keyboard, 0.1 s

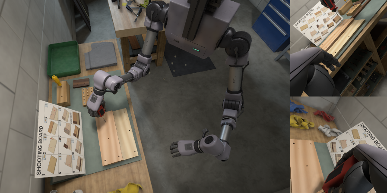R -245 876 393, 0 100 0, -51 0 -86, 36, tips 15 22 124, 23 73 126, 5 72 125, -13 71 122, -32 67 110. L 231 948 199, 0 100 0, 100 0 -9, 88, tips 15 5 124, 25 -98 126, 5 -98 125, -15 -99 122, -38 -94 107. Base. Camera 1109, 2 87 49, 100 -2 0

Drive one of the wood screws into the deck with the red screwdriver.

R> r3 s1 x15
